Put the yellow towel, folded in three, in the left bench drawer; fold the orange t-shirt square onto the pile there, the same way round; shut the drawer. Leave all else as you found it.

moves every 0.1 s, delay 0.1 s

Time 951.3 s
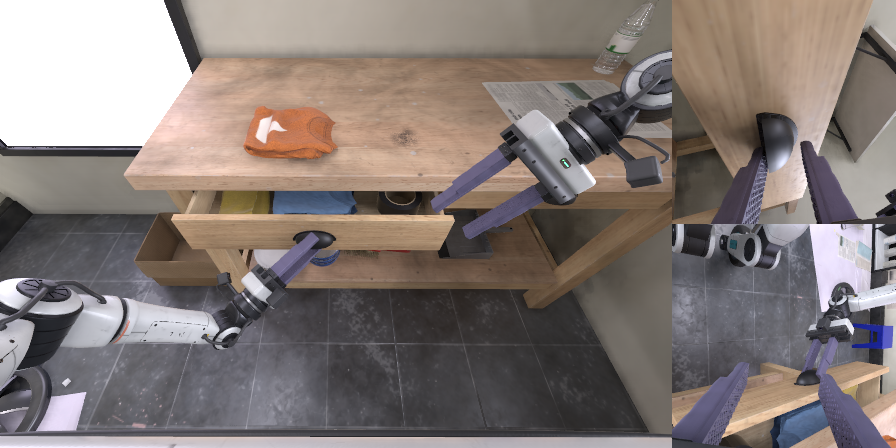C552 R546592322437577493423438516074e627536263 L489636342570480568488402484036e407584279 E500552

L499501475e493503491
L499501475e494503492
L499501475e494503492
L498501475e494503492
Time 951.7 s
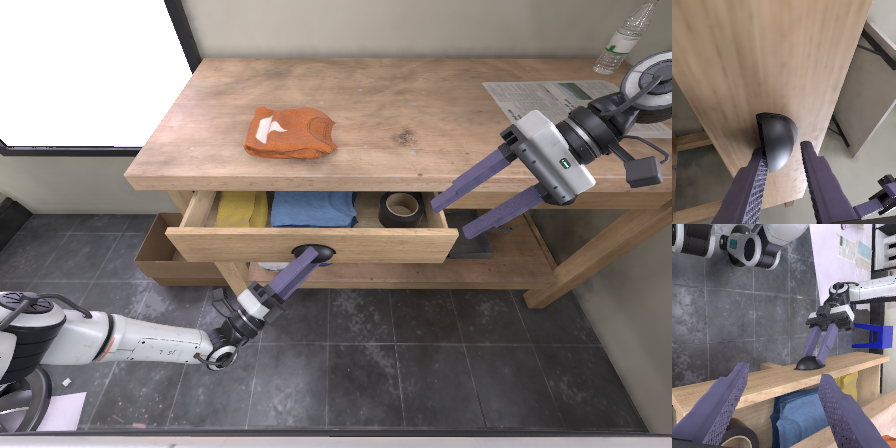C552 R546592322437577493423438516074e627536263 L489636333570480568488402484036e403585275 E500552

L498501474e495503492
L498501474e495503492
L498501475e496504492
L498501476e496504492
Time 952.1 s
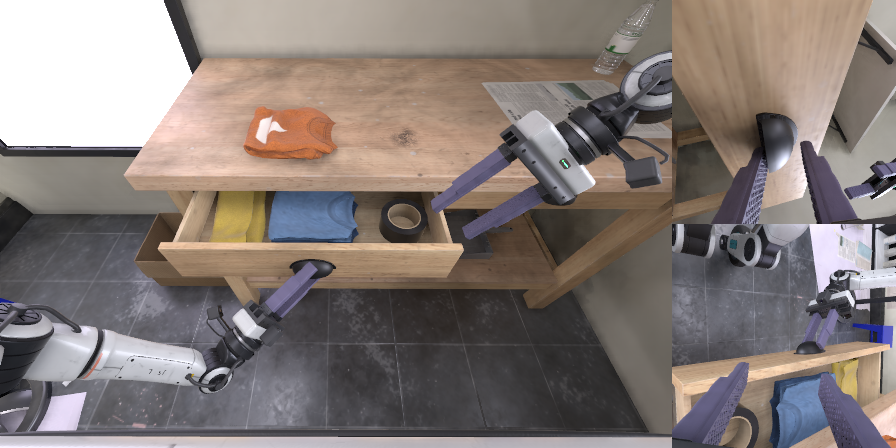C552 R546592322437577493423438516074e627536263 L489636323570480568488402484036e400586272 E500552

L498501475e496504492
L498501475e497504492
L498501476e497504492
L498501477e497504492
